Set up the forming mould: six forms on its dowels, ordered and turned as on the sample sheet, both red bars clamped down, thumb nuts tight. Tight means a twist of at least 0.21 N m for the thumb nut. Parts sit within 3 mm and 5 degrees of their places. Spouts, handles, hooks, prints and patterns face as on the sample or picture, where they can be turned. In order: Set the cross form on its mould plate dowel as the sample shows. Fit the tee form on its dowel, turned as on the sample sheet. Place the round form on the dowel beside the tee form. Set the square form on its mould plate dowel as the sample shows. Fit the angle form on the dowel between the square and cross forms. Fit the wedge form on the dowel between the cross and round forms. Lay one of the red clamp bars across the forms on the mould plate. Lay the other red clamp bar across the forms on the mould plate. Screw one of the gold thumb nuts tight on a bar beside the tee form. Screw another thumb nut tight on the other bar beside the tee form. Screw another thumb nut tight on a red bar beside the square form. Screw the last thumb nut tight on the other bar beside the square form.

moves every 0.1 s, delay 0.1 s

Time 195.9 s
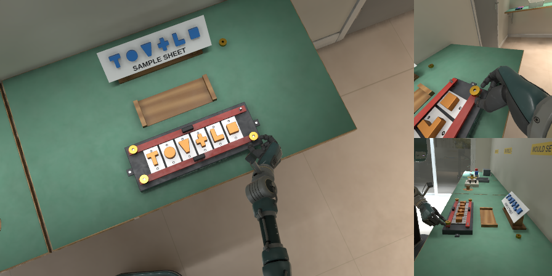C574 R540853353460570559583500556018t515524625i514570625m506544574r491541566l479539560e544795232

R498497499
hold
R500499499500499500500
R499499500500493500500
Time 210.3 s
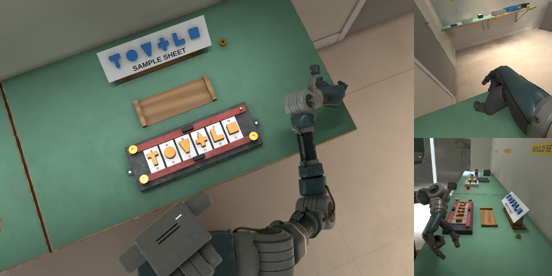C574 R604837401514571569598500480031t515515624i515578625m506543574r490540566l478539560e584818293

B519469500
B515476500
B511482500
B506490500
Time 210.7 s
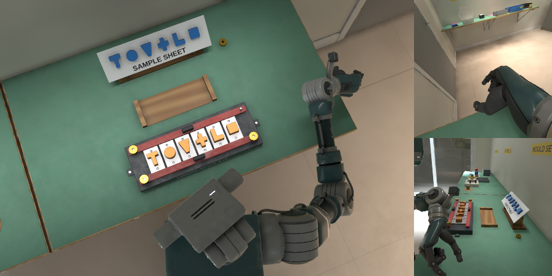C574 R616837409514571569598500480031t515515624i515578625m506543574r490540566l478539560e594818300

hold
hold
hold
hold
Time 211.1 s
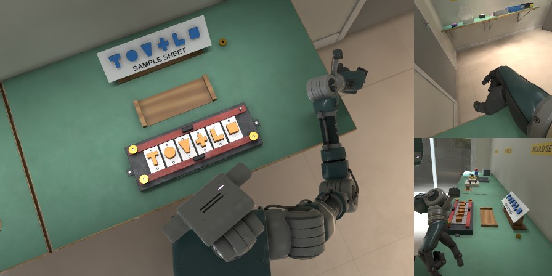C574 R617837410514571569598500480031t515515624i515578625m506543574r490540566l478539560e595818301

hold
hold
hold
hold
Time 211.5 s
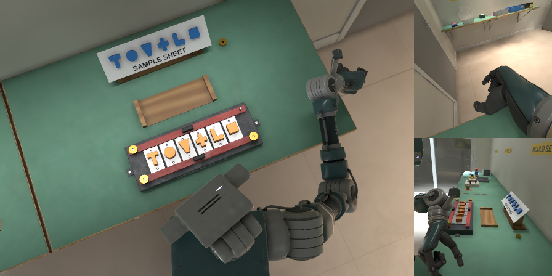C574 R617837410514571569598500480031t515515624i515578625m506543574r490540566l478539560e595818301

R488500503500497500500
R475501508500492500500
R460502514500487500500
R450503517500484499500e491503506
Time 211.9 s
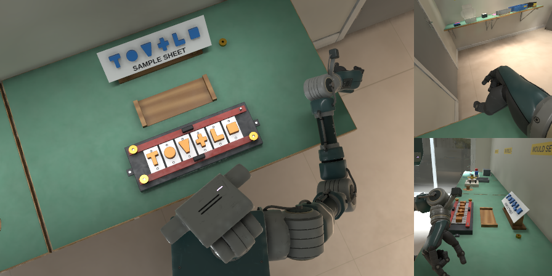C574 R611838413509571570599500487031t515515624i515578625m506543574r490540566l478539560e593819302

R443504520500483500500e489502509
R440504521501481500500e488501511
R440505522501481500500e486501512
R440506521500481500500e485501513
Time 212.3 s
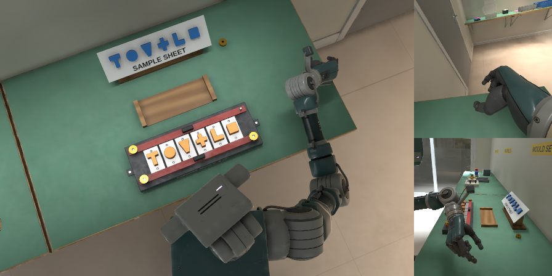C574 R587840421491571570599500513031t515515624i515578625m506543574r490540566l478539560e587820306

R440506522500481500500e484499516
R440506522500480500500e483498517
R440507522500481500500e482497518
R440507521501481500500e481495519
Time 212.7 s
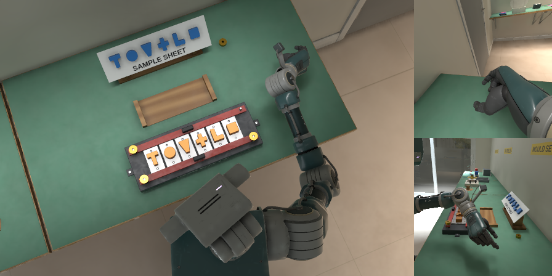C574 R565843429475571566594500535031t515515624i515578625m506543574r490540566l478539560e582820311

R439508522501481500500e480493521
R440509522500481500500e478492523
R441511522500481500500e476490524
R443512521500482500500e474487525
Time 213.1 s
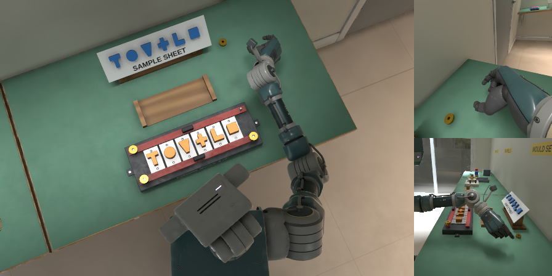C574 R539846437459571557581500559031t515515624i515578625m506543574r490540566l478539560e573817319

R449514518500484500500e474486523
R458516514500487500500e476487520
R473517509500491501500
R486516504
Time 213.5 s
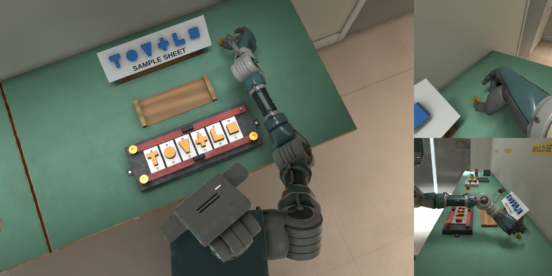C574 R518852445447571546565500576031t515515624i515578625m506543574r490540566l478539560e562812328

R496511500500499500500
R499504499
R500500499
hold
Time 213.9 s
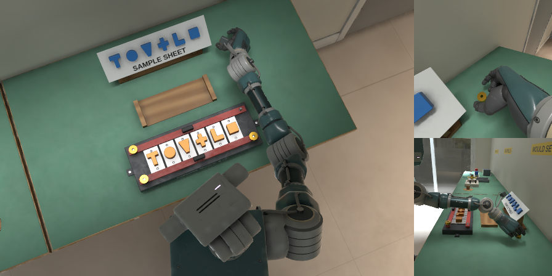C574 R514857446445571544562500578031t515515624i515578625m506543574r490540566l478539560e559811330

hold
hold
R499503499500497500500t500505500i500495500
R499508499500495500500
R500512500i500496500
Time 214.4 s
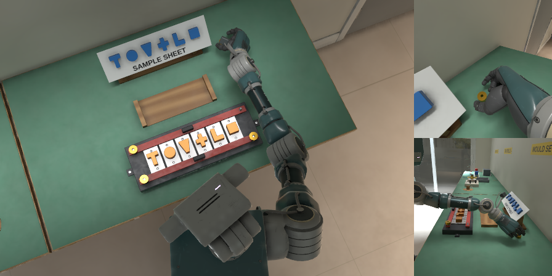C574 R514859446443571542560500580025t515519624i515574625m506543574r490540566l478539560e559811331

R500512500501498500500t500504500i500496500
R499510499i500496500
R499508498t500504500i500496500
Rt500504500i500496500
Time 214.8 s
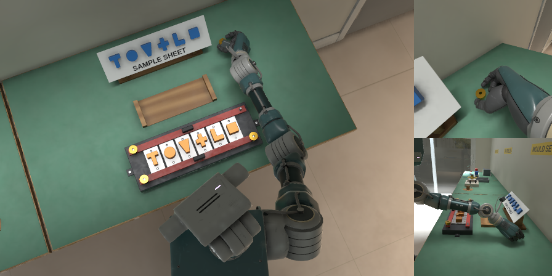C574 R514864446442571541558500581019t515522624i515570625m506543574r490540566l478539560e557810331

R499502499t500504500i500496500
Rt500504500i500496500
R499499499t500504500i500496500
Rt500504500i500498500
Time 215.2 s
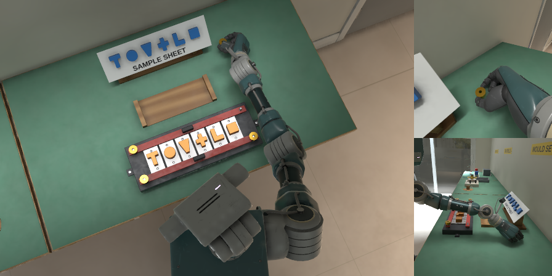C574 R514864446442570541558500581013t515526624i515566625m507543574r490540566l478539560e557810331

Rt500502499i500497499
Rt501506498i501493498m500500498r500500498l501500498
Rt501511497i502489497m500500497r500500497
R500497498m500500497r500500497l501500497
R500488496i501490497m500500497r500500497
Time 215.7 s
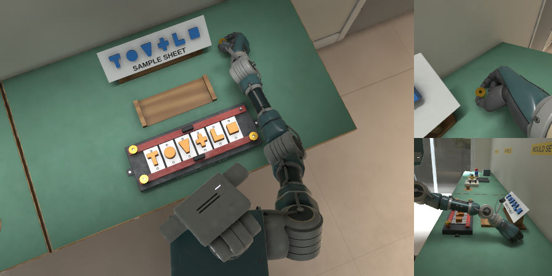C574 R514864446442571541558500581012t515527624i516565625m507544572r490540564l479539558e557810331

R501478492500499500500m500500497r500500497l501500498
R505472478500495500500m500500497r500500497l500500498e534507486
R509472462500492500500m500500497r500500497l500500498e549509477
R511474449500489500500e557507471
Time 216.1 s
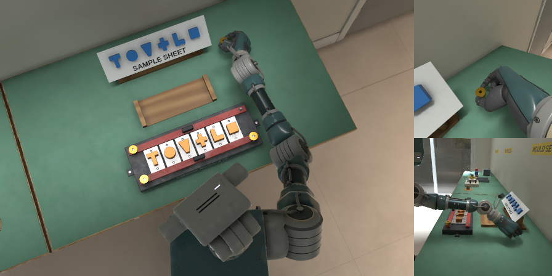C574 R516856441441571539555500583012t515528624i515565625m507544568r490540560l479539555e570814325

R510477444500488500500m500500497r500501497l500501498e556503469
R510481442500487500500e555497468
R510484441500487500500e553492468
R512486441500487500500m500501498r500501499l500501498
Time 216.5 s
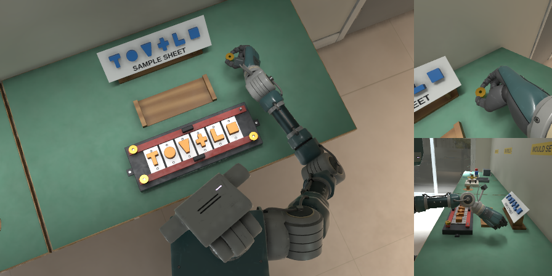C574 R521847418436571529541500591012t515528624i515565625m507544565r490541557l478540553e592814312

R512489440500486500500
R512492441500486500500
R511495443500487500500r499501499
R509500450500489500500e535474474
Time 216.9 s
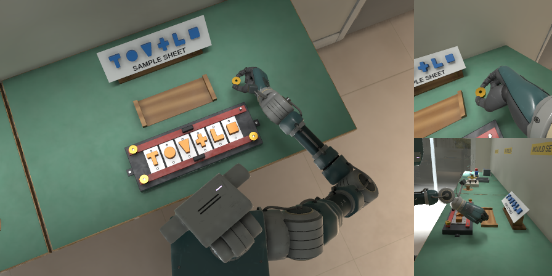C574 R526843394432571517524500597012t515528624i515565625m507545563r490542556l478541551e611806298

R507506459500491500500
R505513474499494500500
R502516486499496500500
R500511495
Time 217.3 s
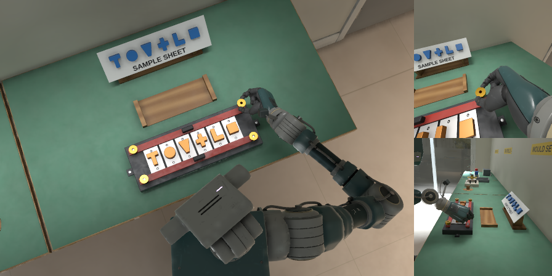C574 R529846379430571510514500599012t515528624i515565625m507545563r490542556l478541551e618801292

hold
hold
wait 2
R499501501
R499503501
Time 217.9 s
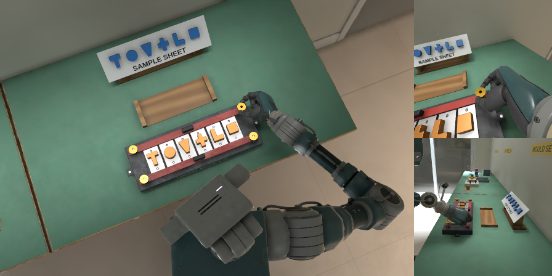C574 R529848378430571509513500599012t515528624i515565625m507545563r490542556l478541551e617801292

R499504500
R499504499
R499504499
R499504499
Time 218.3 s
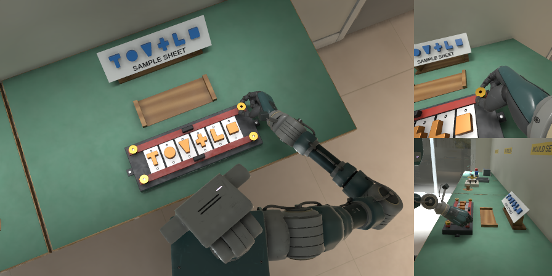C574 R529849379430571509513500599012t515528624i515565625m507545563r490542556l478541551e617802292

R499504499
R499504499
R499504499
R500503499
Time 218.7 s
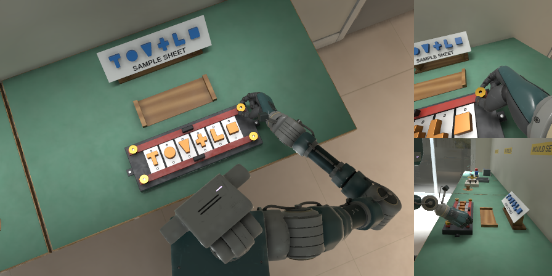C574 R529851379430571509513500599012t516527624i515564625m507545563r490542556l478541551e616803292

R499499499
R499499499
hold
hold
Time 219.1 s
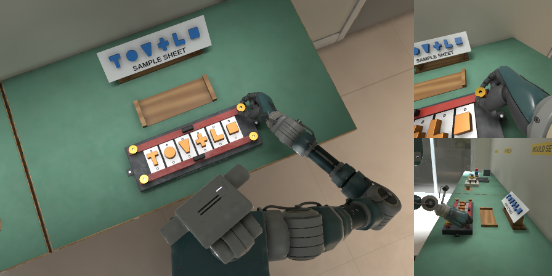C574 R529851379430571509513500599012t516527624i515564625m507545563r490542556l478541551e616803292

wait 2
Rt499510497i501492498r500501500
R501499498t500505499i501496499
R510498497t500499500i500501500r500499500
R518497497r500499500
R517497506t500498500i500501500
R504498515t500497500i500502500m500499503r500499502l500499501
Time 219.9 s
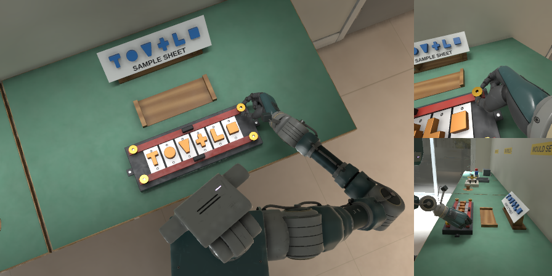C574 R534850379430571509513500599013t516527624i515566625m507545563r490542556l478541551e620799291

R477499517i500503500m500499506r500497503l501498505
R456500508t499498500m500500506r500499506l500499504
R456501483t505503501m500500506
R471503465t513510501l500500502
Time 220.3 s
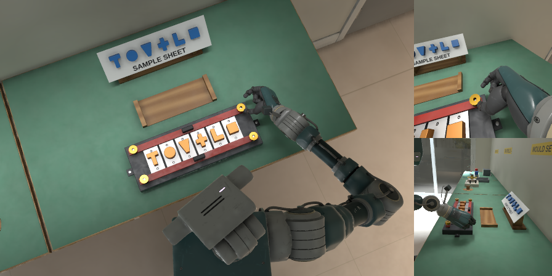C574 R527850382430571508512501599026t508515624i515569625m507544569r490540561l478540555e612806295

R512502466t505506500i500501501r500500502l501499503
R542499482t500501500m499500502r500500502e532468480
R540499513r500500502e523468507
R527505537i496497499r500500502l500500502e506482527
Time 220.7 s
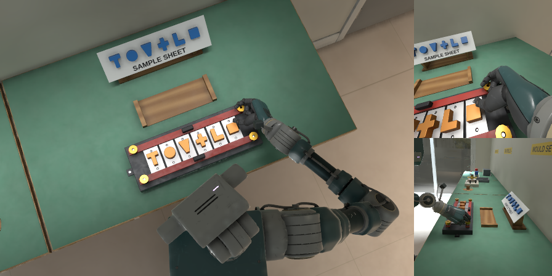C574 R526849372429570508511499599019t516524624i519572627m506544572r490540564l478539558e617803287

R493503534i495495498l500500501
R460499516i498499499m500500501
R456498484
R471499464t512510500i500501500
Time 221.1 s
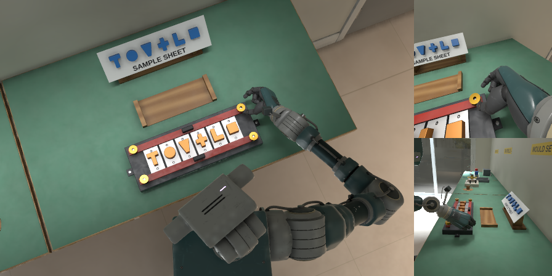C574 R530851383430571508513501599027t505514624i515569625m506543573r490540565l478539559e616802296

R512501466
R542499483t501502500l501500501
R541500514t499499500
R528505538e505482527
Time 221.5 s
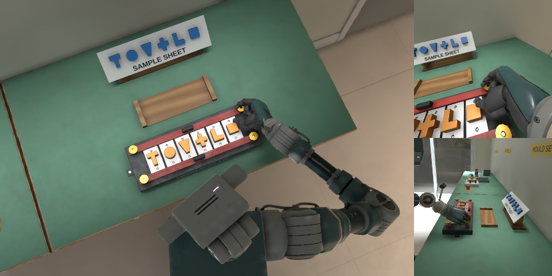C574 R529849373429570508511499599017t516524624i518569625m506543574r490540566l479539559e619800289

R491505537i498506501e485507531
R463504519t499500500i497510502
R458499485i499502500
R474500465t508512500i499500500
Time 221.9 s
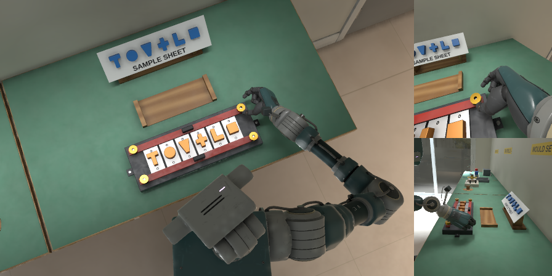C574 R530851383430571508512501599029t508513624i516570625m506544574r490540566l479539560e616802296

R513500465
R541499483t501501500
R540500515
R528506538
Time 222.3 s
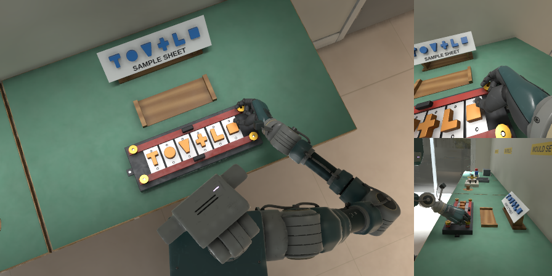C574 R526849372429570508511499599018t516525624i519572626m506544574r490540566l479539560e618802288

R493505537i498504501e485507530
R467504520i496515504e474523520
R459500488i498504501e479526497
R476499466t504512500i499500500e495516476
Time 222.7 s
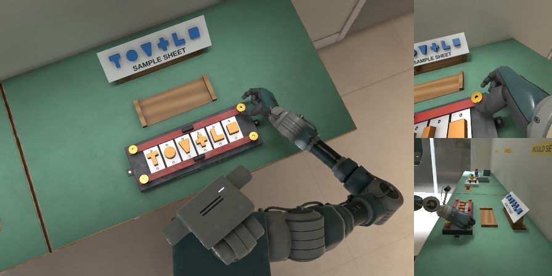C574 R526851382430571508512501599026t513516625i515571626m506544574r490540566l479539560e613805295

R514500465e519490470
R541499482t500501500e530470480
R540500515e521470506
R528506538i497498499e504484526
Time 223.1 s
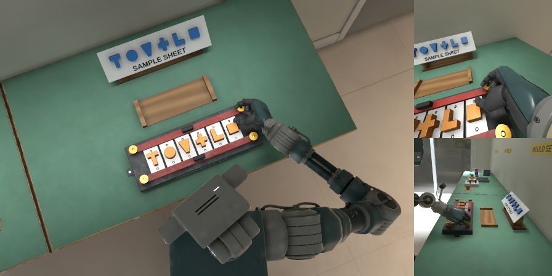C574 R526849372429569508511499599017t516525624i519572626m506544574r490540566l479539560e618802288

R493505538i496504500e484509530
R467505520i496515503e473525519
R459500488i499504501e479527497
R476499467t505512499i500501500e495516476
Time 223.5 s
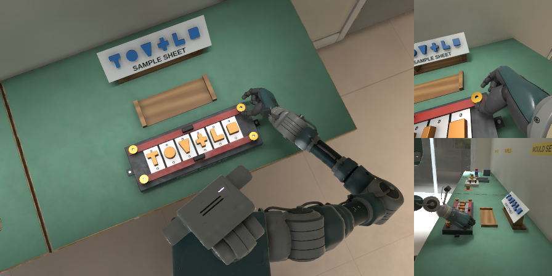C574 R529851382430571508512501599028t511514625i515570625m506544574r490540566l479539560e615802296

R514500465t502505500e519490470
R541499482t501501500e530470480
R540500515i499499500e521470506
R528506539t499498500e504483526
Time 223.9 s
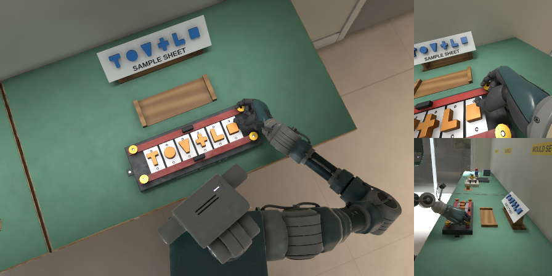C574 R529849373429570508511499599017t516525624i519571626m506544574r490540566l479539560e620798289

R492505538e484509530
R467505520i495515503e474525519
R460500488i498504501
R477499467t504512499i500501500
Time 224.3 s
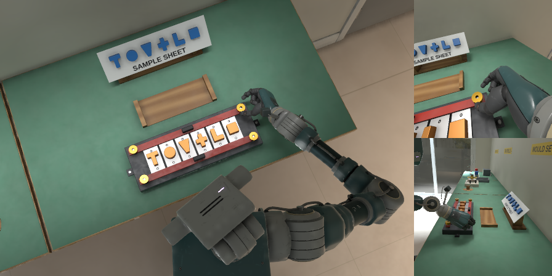C574 R526851382430571508512501599025t513516625i514570625m506544574r490540566l479539560e613805296

R514500465t502505500
R541499482t501501500
R540501515
R528506539t499498500i496497499
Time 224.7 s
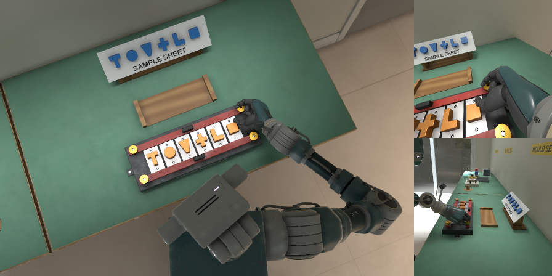C574 R529849373429570508511499599018t516525624i519571626m506544574r490540566l479539560e620798289

R492505538i495503500e485507531
R469505521i495515503e475522521
R460501488t501505500i499506501
R477500467t503512499i500501500
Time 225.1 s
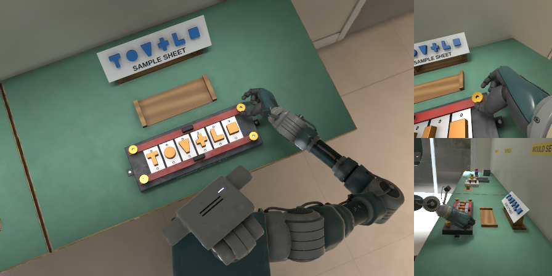C574 R529851382430571508512501599027t512514625i515569625m506544574r490540566l479539560e616801297

R514499465t501505499
R541499483t500501500
R540501515
R528506538i497498500
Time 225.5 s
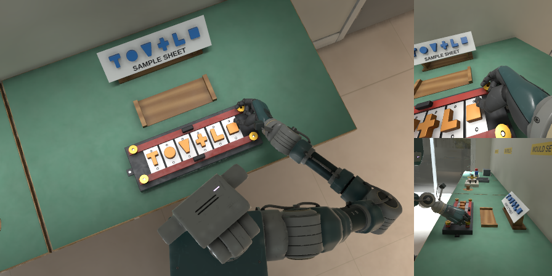C574 R526849372428569508511499599018t515525624i519572626m506544574r490540566l479539560e618801289

R492506537i498505501e485507531
R462504519i497507501
R458499486i499501500
R475500466t507512500
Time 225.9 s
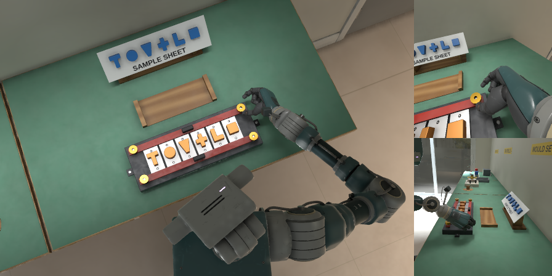C574 R529851383430571508512501599028t509513625i516570625m506544574r490540566l479539560e616801297

R514500466
R541499481t501501500
R540501504
R531506519t499498500i497497499
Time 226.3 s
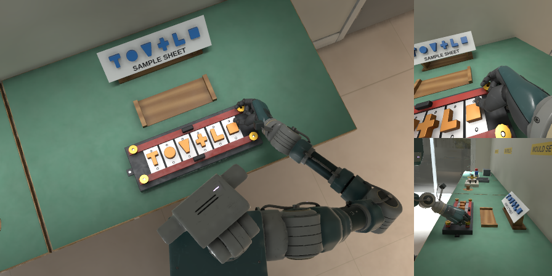C574 R528849372429570508511499599017t516525624i519571626m506544574r490540566l479539560e621798289

R515506519
Ri496508501
Ri495515502
Ri495518503
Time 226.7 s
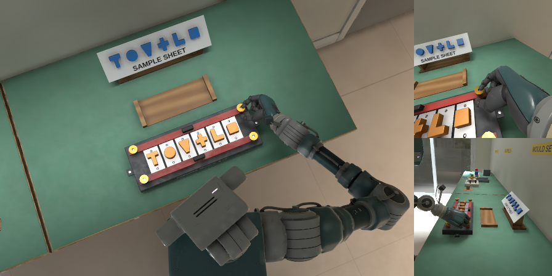C574 R533850377429570508512500599013t515524624i518559623m506544574r490540566l479539560e621796291

Ri497507501
R497498500i500499500
R496497501
R498497503i501497500
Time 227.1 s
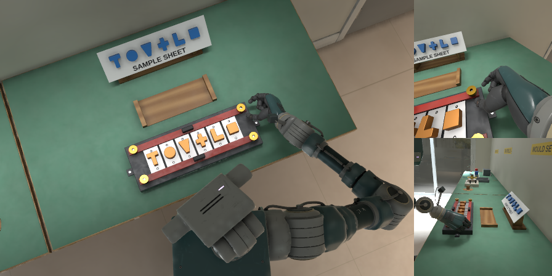C574 R536851378430571509513501599020t515524624i514573626m506544574r490540566l479539560e621797291

R499498503
hold
hold
hold
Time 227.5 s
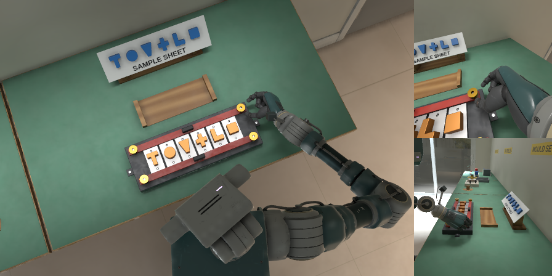C574 R535850379430571509513500599018t515523624i515570626m506543574r490540566l479539560e621796293

hold
hold
R498500499
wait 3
R500500505
R496500512
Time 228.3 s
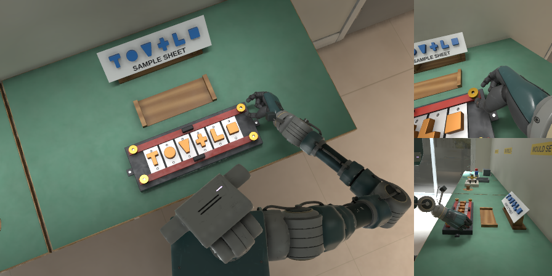C574 R535851379430571509513500599018t515523624i515570626m506543574r490540566l479539560e620797293

R476499513e485512516
R457499506e475524514
R458500485t505505500e481525497
R477500469t509511500e496516477
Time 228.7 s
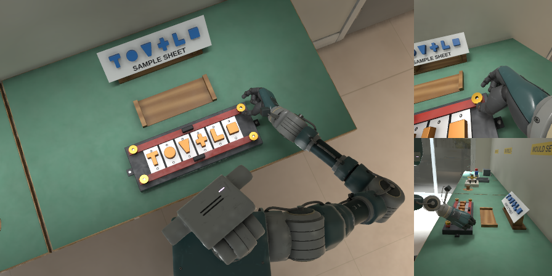C574 R525851382430571508512501599025t511517625i515570626m506543574r490540566l479539560e613804297

R516501467t503504500e519490470
R542499482t500501500e530471479
R539500512t499499500e520472504
R523503533e504485523
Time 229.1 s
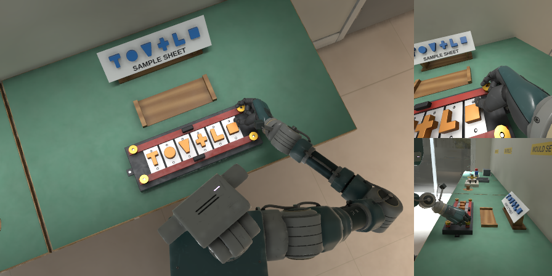C574 R527850373429570509512500599021t517525624i518578627m506543574r490540566l479539560e619800290

R487504532i498496499e484509528
R457499516i499499500e473526520
R457499485e480526497
R476500468t508512500e495516477
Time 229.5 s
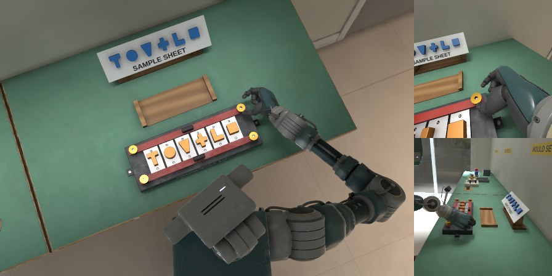C574 R526851382430571508512501599025t511516625i515570626m506543574r490540566l479539560e614804297

R516500467t503505500e518490470
R542499483t500501500e529471479
R539500513e520472504
R524505534i497493498e504484523
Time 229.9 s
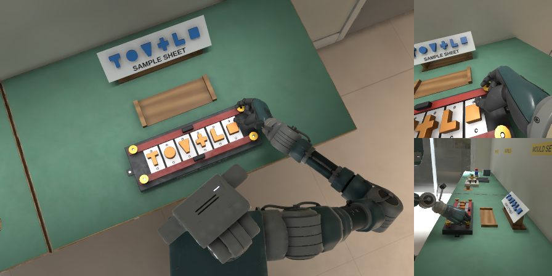C574 R529850374429570509511499599021t516525625i518578627m506543574r490540566l479539560e620797291

R488504532i497496499e484509527
R458499516i499500500e473526520
R457499485e481526497
R475500468501501500500t509511500e495517477
